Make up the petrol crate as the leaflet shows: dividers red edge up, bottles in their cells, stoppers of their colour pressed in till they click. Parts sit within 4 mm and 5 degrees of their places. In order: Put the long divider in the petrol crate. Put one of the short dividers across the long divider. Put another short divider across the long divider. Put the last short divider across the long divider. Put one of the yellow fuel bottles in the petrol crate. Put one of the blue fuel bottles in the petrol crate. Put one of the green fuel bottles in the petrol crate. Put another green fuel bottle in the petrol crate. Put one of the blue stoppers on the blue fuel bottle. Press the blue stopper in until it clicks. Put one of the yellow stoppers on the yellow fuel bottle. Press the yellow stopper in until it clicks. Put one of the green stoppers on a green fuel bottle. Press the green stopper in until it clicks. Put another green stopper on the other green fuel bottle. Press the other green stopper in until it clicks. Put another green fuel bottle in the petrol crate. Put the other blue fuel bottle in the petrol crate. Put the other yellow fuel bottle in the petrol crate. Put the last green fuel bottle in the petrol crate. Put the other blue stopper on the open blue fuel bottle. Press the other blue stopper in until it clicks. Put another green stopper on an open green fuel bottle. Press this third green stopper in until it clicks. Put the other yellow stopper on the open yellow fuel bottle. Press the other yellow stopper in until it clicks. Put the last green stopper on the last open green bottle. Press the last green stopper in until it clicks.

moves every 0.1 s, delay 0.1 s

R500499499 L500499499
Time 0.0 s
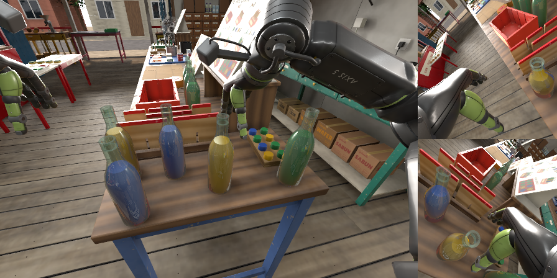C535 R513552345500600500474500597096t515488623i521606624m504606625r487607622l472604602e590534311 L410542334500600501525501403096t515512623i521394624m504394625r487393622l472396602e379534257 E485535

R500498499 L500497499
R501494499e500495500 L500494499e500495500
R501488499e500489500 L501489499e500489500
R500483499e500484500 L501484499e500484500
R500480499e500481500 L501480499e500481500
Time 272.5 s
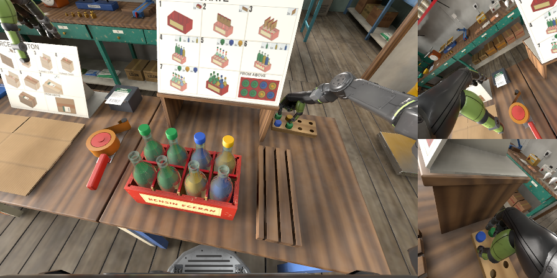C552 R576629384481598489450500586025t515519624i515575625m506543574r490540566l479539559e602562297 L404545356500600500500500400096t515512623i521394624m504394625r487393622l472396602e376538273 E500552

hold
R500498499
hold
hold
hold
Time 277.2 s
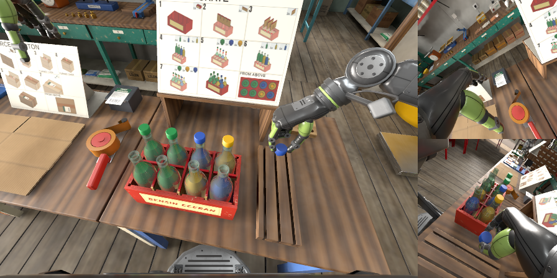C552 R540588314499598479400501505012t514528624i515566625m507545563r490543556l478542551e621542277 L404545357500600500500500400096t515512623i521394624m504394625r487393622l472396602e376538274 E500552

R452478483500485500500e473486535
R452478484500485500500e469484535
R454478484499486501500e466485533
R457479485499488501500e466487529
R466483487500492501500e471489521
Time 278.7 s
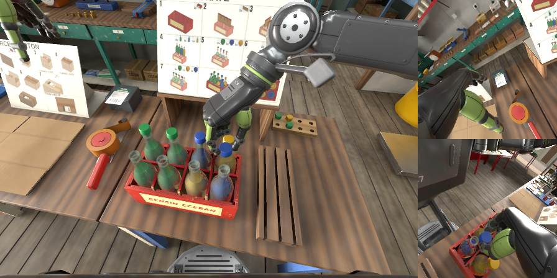C552 R508574303506597478403500475012t514528624i515566625m507545563r490543556l478542551e599532298 L404545356500600500500500400096t515512623i521394624m504394625r487393622l472396602e376538274 E500552

hold
hold
R501505493
R501511488
R501515490
R501515494
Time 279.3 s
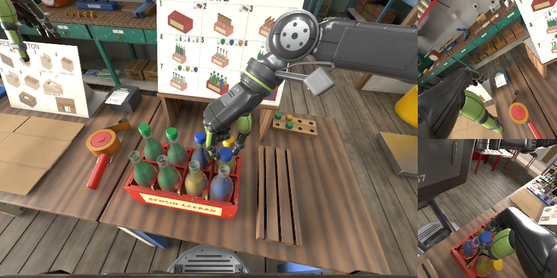C552 R508577300506597478403500475012t514528624i515566625m507545563r490543556l478542551e600534298 L404545356500600500500500400096t515512623i521394624m504394625r487393622l472396602e376538274 E500552

R502512497
R501509499
R501508499t502512497i502487496
R501507499
R501504499
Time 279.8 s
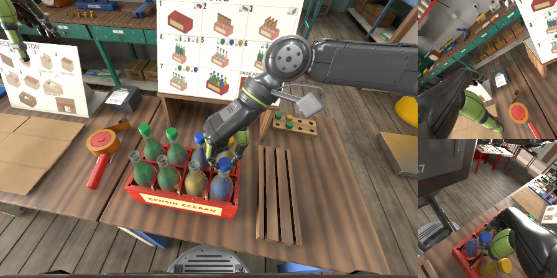C552 R508584300506597478403500475012t515528624i515566625m507545563r490543556l478542551e601537298 L404545356500600500500500400096t515512623i521394624m504394625r487393622l472396602e376538274 E500552

hold
hold
R501501499t501509498i502491498e499497500
R501503499t500503499i500497499
Rt500499500i500501500
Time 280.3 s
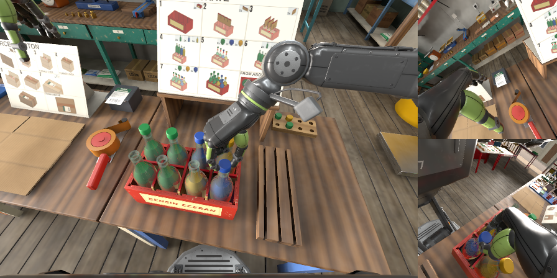C552 R508585300506597478403500475013t515528624i516566625m507545563r490543556l478542551e600536298 L404545356500600500500500400096t515512623i521394624m504394625r487393622l472396602e376538274 E500552

R501499498501500500500t500497500i500503500
R502494498503500500500t500495500i500505500
R502490498505500501500t500502500i500498500m500499512r500497510l501497509
R501488499506500502500t501509499i501492499m500499510r500497509l501498508
R500489499507500502500t501514497i501486497m500500505r500499504l501499503
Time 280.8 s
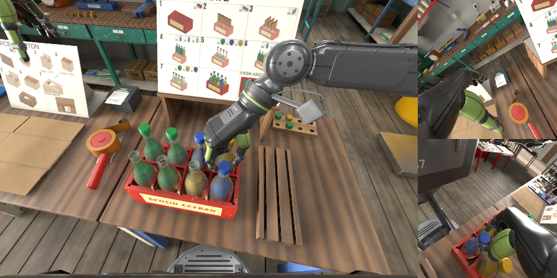C552 R508583300505599484403501475015t515525624i515568625m507543569r490541561l479539555e602534297 L404545356500600500500500400096t515512623i521394624m504394625r487393622l472396602e376538274 E500552

R500492498507500502500t500504500i500496500m499500503r500500503l500500502
R501496498507500502500t499500501i499499501
R502499498507500502500
R501500498506500502500t500502501i500497501
R501500498504500501500t500504500i501495500
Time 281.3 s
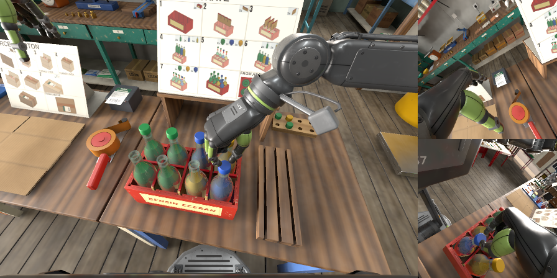C552 R508581300501600496403500475005t515532624i515561625m506543574r490540566l479539559e604532295 L404545356500600500500500400096t515512623i521394624m504394625r487393622l472396602e376538274 E500552

R501500499503500501500t500505500i501494500
R501501499t500505500i501494500
R502502499t500504500i500495500
R502504498t500504500i500495499
R501505498t500504500
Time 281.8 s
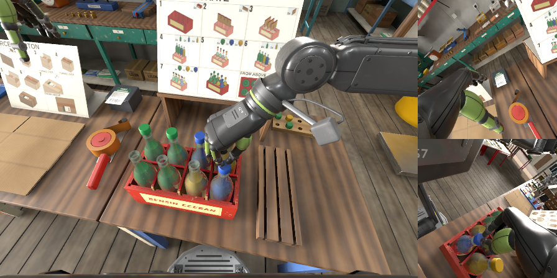C552 R508582300500600500403500475000t515539624i516553626m506543574r490540566l479539559e605533294 L404545356500600500500500400096t515512623i521394624m504394625r487393622l472396602e376538274 E500552

R501507499t500501499i501497499
R501511499t500507497i501492497m500500499r500500499l500500499
R501513499t501512496i502487496m501500497r500500497l501500497e498502502
R502514499t501514496i502486495
Rt501513496m500500497r500500497l501501497
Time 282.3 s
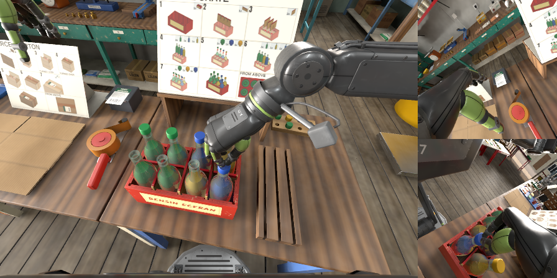C552 R507583300500600501403500475000t515540624i517550625m506543572r490540564l479539558e604533295 L404545357500600500500500400096t515512623i521394624m504394625r487393622l472396602e376538275 E500552

R502512499m500500497r500500497l501500497
R501504499t501512496m500500497l500500498
R501496499i502488495m500500497r500500497l500500498
R501495499i502489496m500500497l500500498
R501496498t501508498i501495498m500500497r500501498l500501498
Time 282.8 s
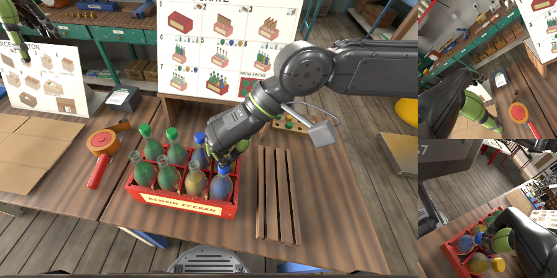C552 R508582300501600500403501475000t514539624i517549625m506543568r490540560l479540554e604532294 L404546357500600500500500400096t515512623i521394624m504394625r487393622l472396602e376538274 E500552

Rt501508498i500496499m500501499r500502500l500501500
Rt501508498i500497499m500501502r500501502l500500502
Rt501506499i500499500m500500504r500500503l500500503
Rt501507498i500497499m500500504r500499503l500499503
Rt502512497i502491497
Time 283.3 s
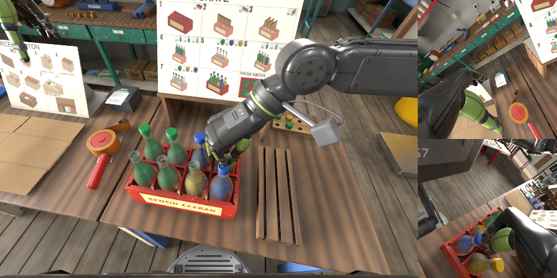C552 R508582300500600500403500475000t514540625i517551625m506544569r490541561l479540555e604532294 L404545356500600500500500400096t515512623i521394624m504394625r487393622l472396602e376538274 E500552

R501499499t501506498i501495498m500500497r500501498l500501498
Rm500500497l501501498
Rt501502499i500499500m500500499r500501499l501500499
Rt501502499i500502500m500500503r500499503l500499502
Rm500500505r500499504l500499504
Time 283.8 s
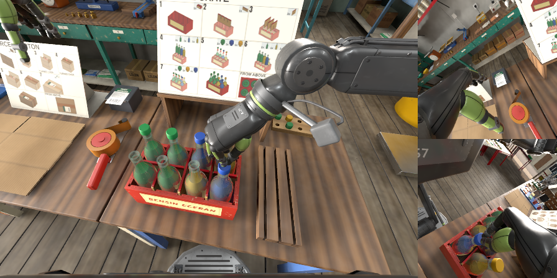C552 R508582300500600500403500475000t514539625i517550625m506544568r491541560l479540555e604532294 L404545356500600500500500400096t515512623i521394624m504394625r487393622l472396602e376538274 E500552

R502493500t500500499i499504501l500500503
R504483501t500492500i498513502m500500503r499500502l500500502
R513480505500503500500t500483500i498523502m500500502r499500502l500500502
R525485510500506500500t500481500i498524500m500500502r500500502
R537495516500509500500i499516498e525506476
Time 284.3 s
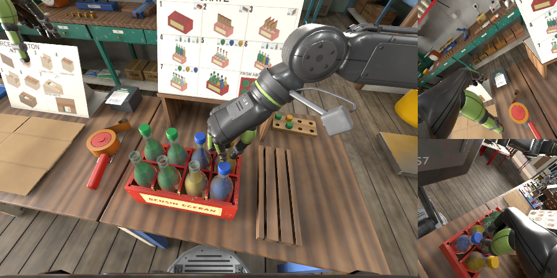C552 R511575302500600500402500478012t515528625i515565628m506544573r490540565l478539559e609531290 L404545356500600500500500400096t515512623i521394624m504394625r487393622l472396602e376538274 E500552

R544506521500512500500i500506498e528510471
R547513523500514500500i500501499e527515470
R547517522500514499500e524517471
R546520522500514499500e521517472
R545522522500515499500t501501500e517516474
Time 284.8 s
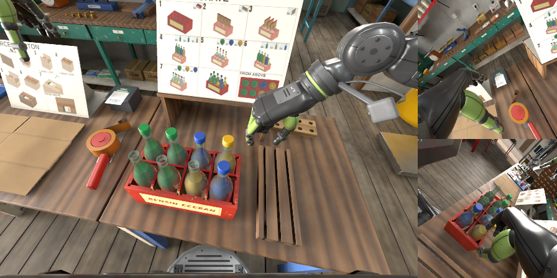C552 R535581314500600500400500502026t514518624i515575625m506544574r490541566l479539560e623539273 L404545357500600500500500400096t515512623i521394624m504394625r487393622l472396602e376538274 E500552

R545523522500515499500e514514476
R544523523501514500500e511511478
R543523524501514500500
R542523525500514499500
R540524528500514499500
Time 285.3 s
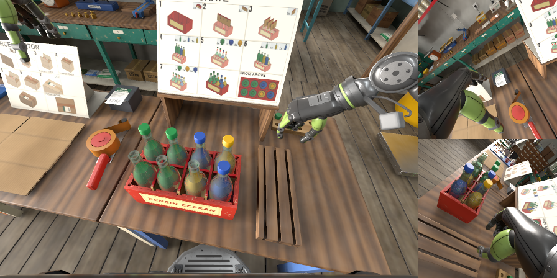C552 R559594327500600500404500529025t515519624i515575625m506544574r490541566l479539560e628546263 L404545357500600500500500400096t515512623i521394624m504394625r487393622l472396602e376538274 E500552

R538524530500514500500
R535524533501514500500
R532524536501515499500
R527523539501515499500
R520522543501514500500e487504527
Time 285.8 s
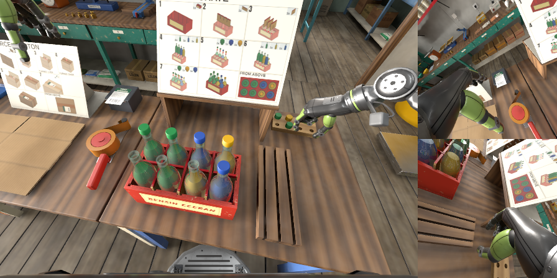C552 R579608346500600499416500554025t515519624i515575625m506544574r490541566l479539560e627550267 L404545357500600500500500400096t515512623i521394624m504394625r487393622l472396602e376538274 E500552

R514521547501514500500e483503534
R508520549501515499500e478506538
R504522549501514499500e475511537
R502524546501513499500e472515536
R501524536501510500500e473515532
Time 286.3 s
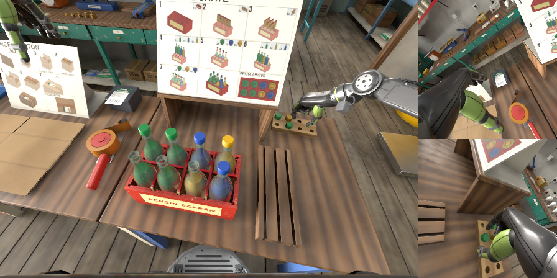C552 R585621372500600499433501574025t515519624i515575625m506544574r490541566l479539560e615554286 L404545356500600500500500400096t515512623i521394624m504394625r487393622l472396602e376538274 E500552

R499521523501506500500
R499515512
R499506504501501500500
hold
hold
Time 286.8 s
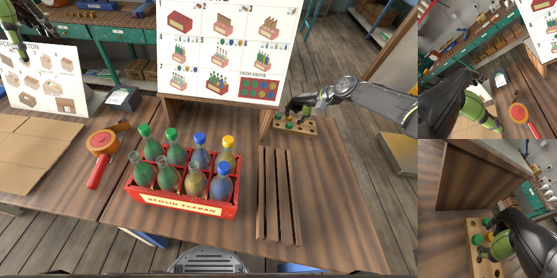C552 R585629381500600499440500580025t515519624i515575625m506544574r490541566l479539560e609559292 L404545356500600500500500400096t515512623i521394624m504394625r487393622l472396602e376538274 E500552

hold
hold
R499499499
hold
R499499499
R499498499
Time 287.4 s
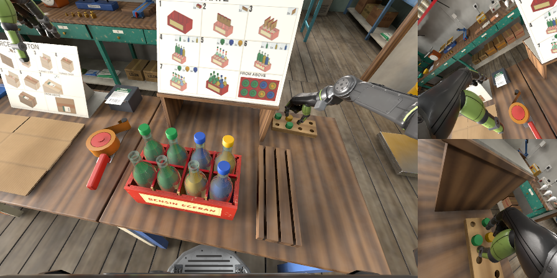C552 R585629381500600500439500580025t515519624i515575625m506544574r490541566l479539560e609559292 L404545356500600500500500400096t515512623i521394624m504394625r487393622l472396602e376538274 E500552

hold
hold
R501510498i500499500
R501521498t500505499i500495499m500500499r500500499l500500499
R500523498t500505500i500495500m499500500r500499500l501500500
R500519498i500496500m500500501
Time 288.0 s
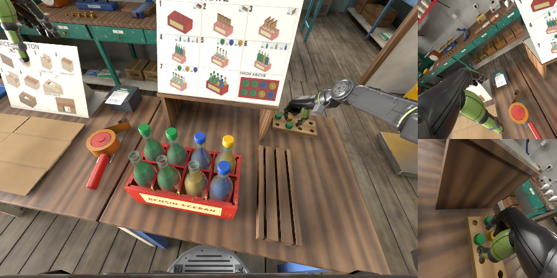C552 R585635381500600500439500580022t515521624i515573625m506544574r490541566l478539559e607563293 L404545356500600500500500400096t515512623i521394624m504394625r487393622l472396602e376538274 E500552

R500511498t500503500i500497500m500500501r500500501
Rt500503500i500495500
Rt500503500
Rt500503500i500496500
Rt500504500i499500500
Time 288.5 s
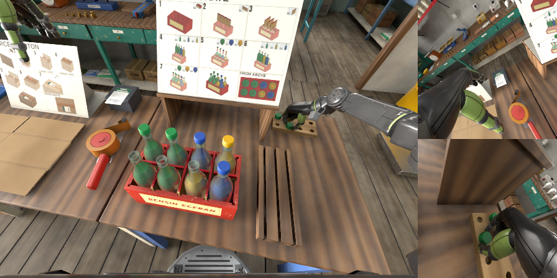C552 R585640381500600500439500580015t515526624i515568625m506543574r490540566l479539560e607565293 L404545356500600500500500400096t515512623i521394624m504394625r487393622l472396602e376538274 E500552

Rt500501500i500497500
Rt500506498i501492498m500500498r500500498l500500499
Rt500510497i502487496m500500497r500500497l500500497
Rt501512497i502487496m500500497
Rm500500497r500500497l500500497
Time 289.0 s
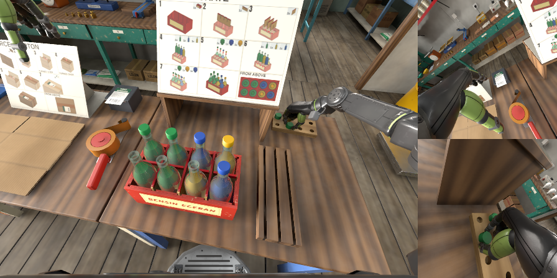C552 R585639381500600500440500580012t515527624i515566625m506544572r490540564l479539558e607565293 L404545356500600500500500400096t515512623i521394624m504394625r487393622l472396602e376538274 E500552

Rt501512497m500500497r500500497
Rm500500497l501501498
Rm500500497r500500497l501501498
R501499498
Rm500500497r500500497l500500498
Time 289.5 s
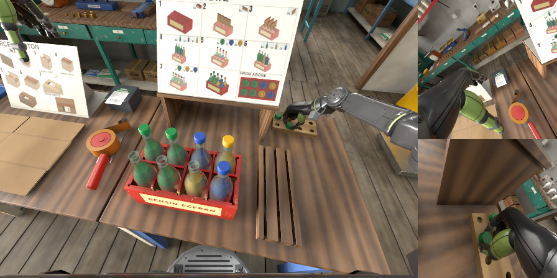C552 R585639381500600500439500580012t515527624i515566625m506544568r491540560l479540554e607565293 L404545356500600500500500400096t515512623i521394624m504394625r487393622l472396602e376538274 E500552

hold
Rm500500497r499501498l500500498
hold
R500492499
R500479499m500501499r500501499l500501499
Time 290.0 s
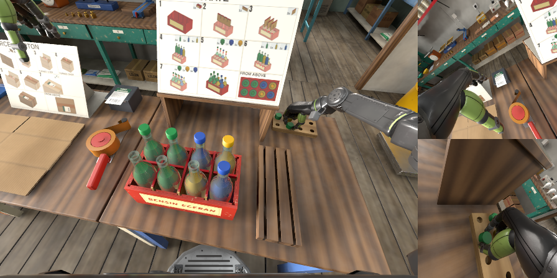C552 R585639381500600500439500580012t515527624i515566625m507544564r490541557l479540552e607564292 L404545356500600500500500400096t515512623i521394624m504394625r487393622l472396602e376538274 E500552

R500465498
R499455496e509473496
R497450493r500502499
R495447490
R494449485500500500500
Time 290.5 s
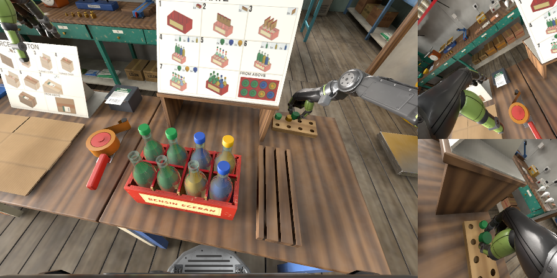C552 R584618379500600500440500580013t515527624i515565625m507545563r490542556l478541551e613551288 L404545356500600500500500400096t515512623i521394624m504394625r487393622l472396602e376538274 E500552

R492451479
R489457472e514479480
R485463465e515480475
R482471459e515485473
R480478456
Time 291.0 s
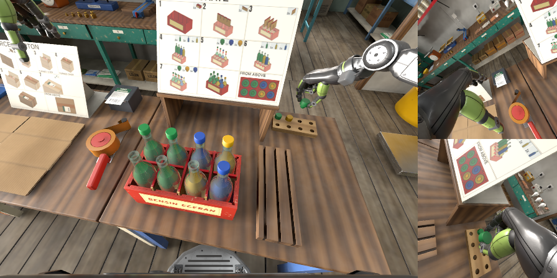C552 R578595365501600501440500580013t515527624i515565625m507545563r490543556l478541551e622540274 L404545356500600500500500400096t515512623i521394624m504394625r487393622l472396602e376538274 E500552

R476484455
R471486457
R466485461
R461485465
R458486469
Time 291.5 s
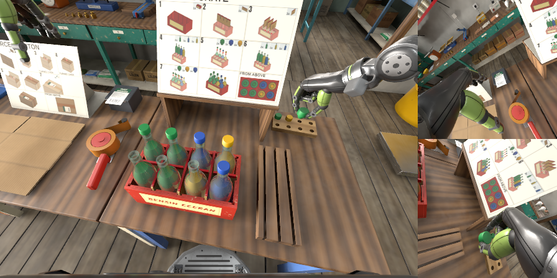C552 R563586343501600501440500580013t515527624i515565625m507545563r490543556l478541551e627538265 L404545357500600500500500400096t515512623i521394624m504394625r487393622l472396602e376538274 E500552

R457485471500499501500e493486509
R456485474e490481513
R454485476
R453486478
R453485479
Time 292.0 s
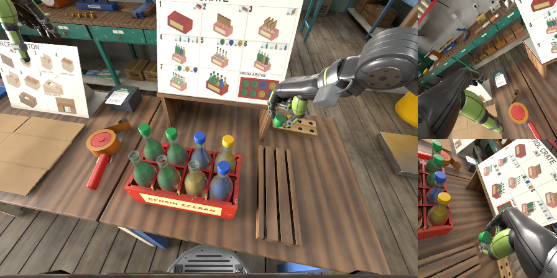C552 R539579328501600501439500579013t515527624i515565625m507545563r490543556l478541551e620529273 L404545357500600500500500400096t515512623i521394624m504394625r487393622l472396602e376538274 E500552

R452485480
R451486482e466471528
R451486483e461470526
R452486483t502512497i501489497e458473524
R451487483e455475522
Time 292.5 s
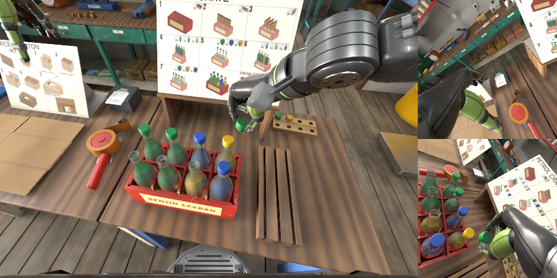C552 R512571318501600501439500579013t515527624i515565625m507545563r490543556l478541551e601513288 L404545357500600500500500400096t515512623i521394624m504394625r487393622l472396602e376538274 E500552

R452489484e452477519
R451491483e450480516
R451493483e448483513
R453499484e448487511
R457505485500500501500e451492509
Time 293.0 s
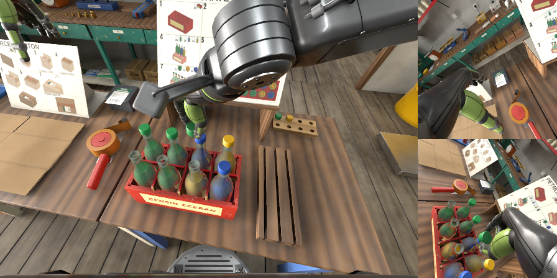C552 R485567310501600500439500580013t516527624i515565625m507545563r490543556l478541551e573503296 L404545356500600500500500400096t515512623i521394624m504394625r487393622l472396602e376538274 E500552

R466511488
R481516492
R493514496
R500506498
hold
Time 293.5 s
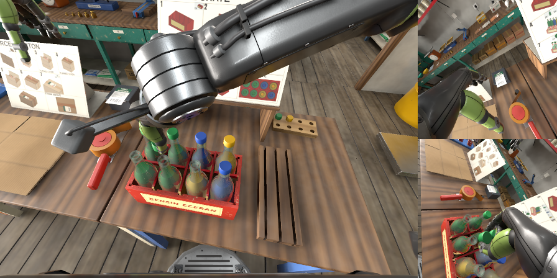C552 R472574306501600500440500580013t516527624i515565625m507545563r490543556l478541551e561503299 L404545357500600500500500400096t515512623i521394624m504394625r487393622l472396602e377538274 E500552

R501499499
hold
R500503499
R499511499
R499516499
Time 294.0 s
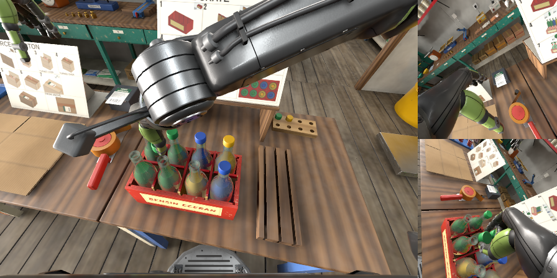C552 R472575306500600501439500580013t516527624i515565625m507545563r490543556l478541551e560504300 L404545356500600500500500400096t515512623i521394624m504394625r487393622l472396602e376538274 E500552

R499515499
R500511498
R501509498e495502501
R501508499
R501507499t500513497
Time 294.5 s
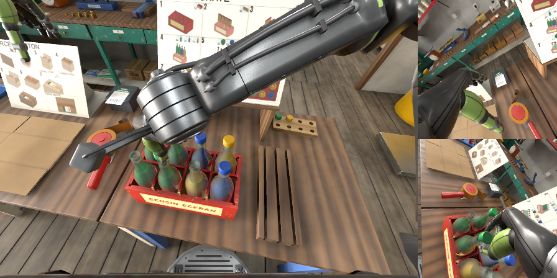C552 R471583306500600500439500580013t516527624i515565625m507545563r490543556l478541551e557507302 L404545356500600500500500400096t515512623i521394624m504394625r487393622l472396602e376538274 E500552

R501506499
hold
hold
hold
hold
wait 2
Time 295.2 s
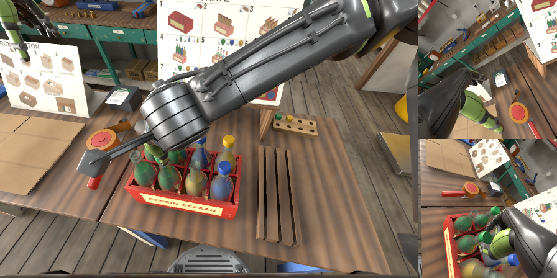C552 R471585306500600500439500580013t515528624i515566625m507545563r490543556l478541551e557508302 L404545356500600500500500400096t515512623i521394624m504394625r487393622l472396602e377538274 E500552

R502499499
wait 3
R501501499t500506499i501494499
R501503499t500499500i500499500
Rt500498500i500502500
R501499499t500496500i500504500
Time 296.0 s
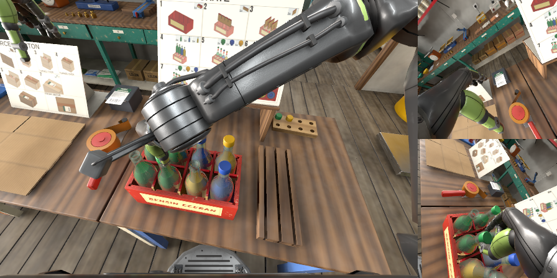C552 R471586306500600500439500580015t515526624i515567625m507545563r490543556l478541551e556508303 L404545356500600500500500400096t515512623i521394624m504394625r487393622l472396602e377538274 E500552

R501494499
R501490499t500505500i500498500m500499511r500497510l500498509
R502488500t500505500i501500500
R502489500t500505500i500501500
R502492500t500504500
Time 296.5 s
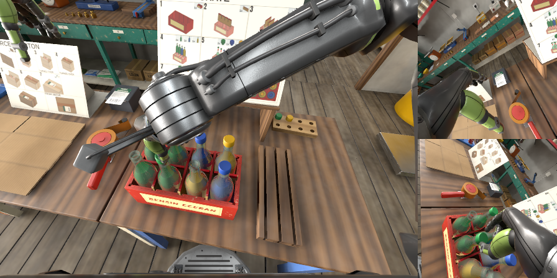C552 R471582306500600501439500580013t515529624i515569625m507543573r490540565l478539559e558506301 L404545356500600500500500400096t515512623i521394624m504394625r487393622l472396602e376538274 E500552

Rt500504500
R501499499t500504500
R501500499t500504500
R501501499t500504500
Rt500504500
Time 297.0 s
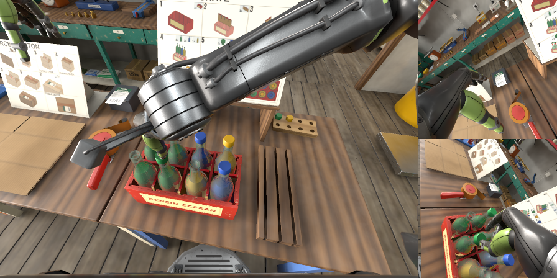C552 R471581307500600500440500580008t515535624i515571625m507544574r490540566l478539560e558506301 L404545356500600500500500400096t515512623i521394624m504394625r487393622l472396602e376538274 E500552

R501501498t500504500
R501501498t500504500
R501503499t500504500
R501506499t500504500
R501508499t500504500
